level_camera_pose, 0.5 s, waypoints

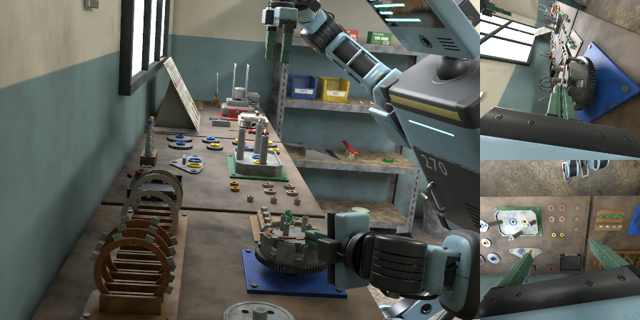R 101 72 1440, 0 100 0, 27 0 -96, 110. L 154 340 880, -41 21 89, 9 98 -19, 2. Base. Camera 434, 2 24 97, 100 -8 0
R525518610500600500527500404110 L538585470459521589509598481002 B500500500

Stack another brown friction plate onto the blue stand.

L541583465459522589509598480024
